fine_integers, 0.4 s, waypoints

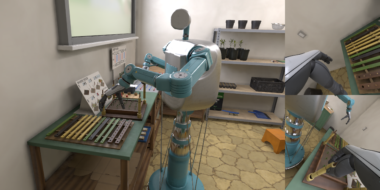R 187 -419 1016, 0 -1 -100, 58 81 0, 12, tips 14 36 125, 23 63 127, 4 62 126. L 515 211 1052, 0 0 -100, -100 0 0, 96, tips 15 12 123, 21 -106 124, 4 -106 125. Base. Camera 584 1203 1456, -22 -92 -32, -98 22 3
18659,-41928,101580,9558,29910,-88,1178,1422,3580,12535,2257,6340,12661,353,6177,12637,51457,21109,105194,22214,-22210,3,9600,1522,1199,12310,2117,-10568,12423,411,-10622,12529,0,0,0

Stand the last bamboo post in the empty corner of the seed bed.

18464,-41885,100980,9573,29851,-25,0,1442,4748,12139,2179,5804,12509,401,5690,12428,51411,21079,105185,22215,-22210,2,9600,1522,1199,12310,2117,-10568,12423,411,-10622,12529,-17,-10,-1
